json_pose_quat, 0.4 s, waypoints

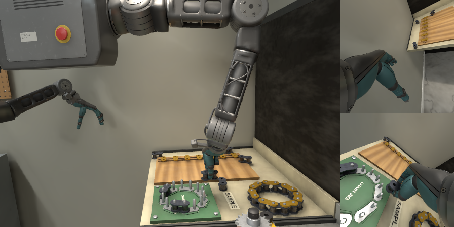R 78 -454 82, 4 0 -100, 98 18 4, 1, tips 15 35 123, 17 58 125, 7 45 63, -11 43 56. L 352 121 209, -1 -1 -100, -71 71 0, 96, tips 15 12 123, 21 -106 124, 4 -106 125, -13 -107 122. Base. Camera -713 -439 456, 97 14 -18, 14 -99 -5
{"right": {"position": [0.078, -0.454, 0.082], "rotation": [0.016, 0.639, 0.769, 0.013], "gripper": 0.001, "thumb": [0.015, 0.035, 0.123], "index": [0.017, 0.058, 0.125], "middle": [0.007, 0.045, 0.063], "ring": [-0.011, 0.043, 0.056]}, "left": {"position": [0.352, 0.121, 0.209], "rotation": [0.005, 0.384, -0.924, 0.003], "gripper": 0.096, "thumb": [0.015, 0.012, 0.123], "index": [0.021, -0.106, 0.124], "middle": [0.004, -0.106, 0.125], "ring": [-0.013, -0.107, 0.122]}, "base": [0.000, 0.000, 0.000]}

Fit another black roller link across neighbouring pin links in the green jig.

{"right": {"position": [0.001, -0.420, 0.082], "rotation": [0.014, 0.433, 0.901, 0.016], "gripper": 0.000, "thumb": [0.016, 0.045, 0.120], "index": [0.018, 0.049, 0.122]}, "left": {"rotation": [0.004, 0.386, -0.923, 0.003]}}
